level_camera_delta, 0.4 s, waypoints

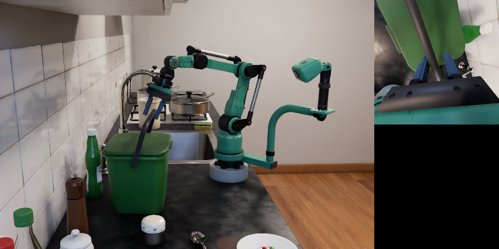R -114 264 1221, -36 90 -25, -93 -32 18, 27. Camera 540, 0 24 97, 100 0 0

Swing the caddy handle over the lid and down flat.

R451500512481505469500
